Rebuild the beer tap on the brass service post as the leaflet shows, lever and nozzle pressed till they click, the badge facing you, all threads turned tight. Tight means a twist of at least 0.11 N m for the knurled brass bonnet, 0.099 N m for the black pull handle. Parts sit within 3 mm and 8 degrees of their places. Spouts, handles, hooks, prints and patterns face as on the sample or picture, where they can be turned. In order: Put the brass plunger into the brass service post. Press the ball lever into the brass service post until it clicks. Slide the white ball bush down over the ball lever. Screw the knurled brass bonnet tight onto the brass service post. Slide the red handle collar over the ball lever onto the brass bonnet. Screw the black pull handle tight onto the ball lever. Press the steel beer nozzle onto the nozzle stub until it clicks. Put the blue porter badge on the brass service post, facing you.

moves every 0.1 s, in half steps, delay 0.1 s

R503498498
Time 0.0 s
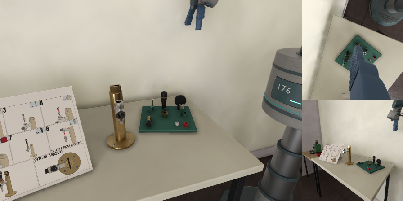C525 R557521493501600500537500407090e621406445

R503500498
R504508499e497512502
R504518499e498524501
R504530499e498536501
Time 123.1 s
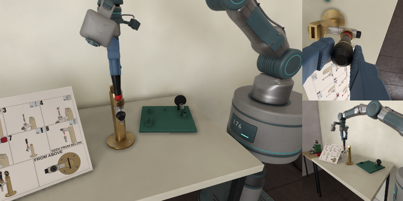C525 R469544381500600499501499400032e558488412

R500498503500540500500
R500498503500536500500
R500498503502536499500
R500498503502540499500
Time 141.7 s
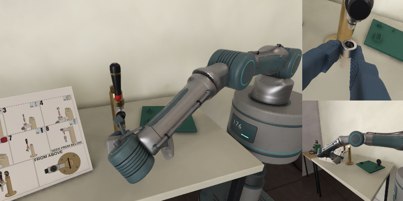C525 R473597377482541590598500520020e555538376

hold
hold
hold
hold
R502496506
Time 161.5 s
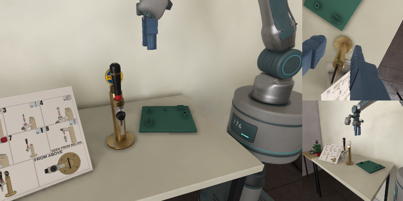C525 R497531410501600500529500404045e590459430

R503498500
hold
hold
hold
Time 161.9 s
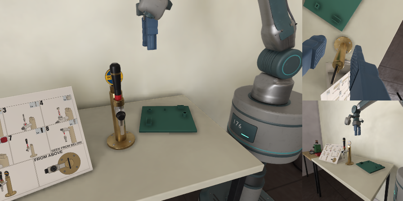C525 R497531411501600500529500404045e590459430

hold
hold
hold
hold
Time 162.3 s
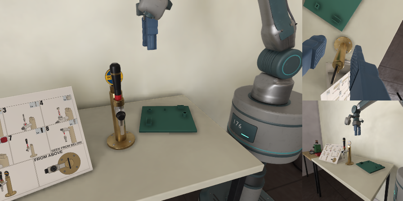C525 R497531411501600500529500404045e589459430

done
